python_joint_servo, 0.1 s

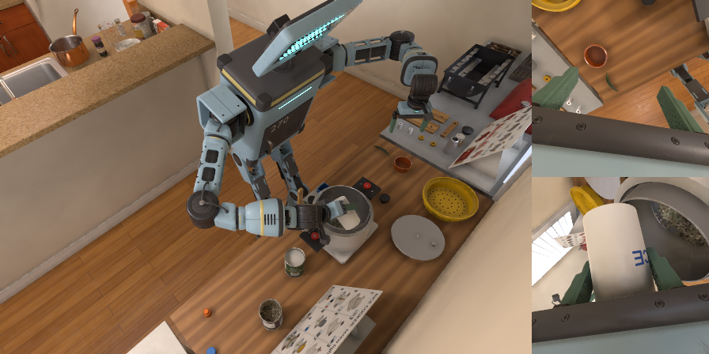R joints 92 54 -88 105 117 -37 67, 493 -117 255, 16 80 -58, -52 -43 -74, 66. L joints 111 62 -86 111 94 -95 5, 440 319 311, 0 0 -100, -71 -71 0, 107. Torso joints 475. Base. Camera 782 -664 1209, -49 37 -79, 67 74 -7
right.servo_j([1.612, 0.946, -1.534, 1.840, 2.036, -0.652, 1.176])
right.gripper.move(0.066)
left.servo_j([1.930, 1.085, -1.507, 1.945, 1.637, -1.662, 0.081])
left.gripper.move(0.107)
torso.move(0.475)
base.move(0.000, 0.000, 0.000)

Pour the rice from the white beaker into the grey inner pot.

right.servo_j([1.569, 1.070, -1.486, 1.881, 2.200, -0.782, 1.169])
right.gripper.move(0.063)
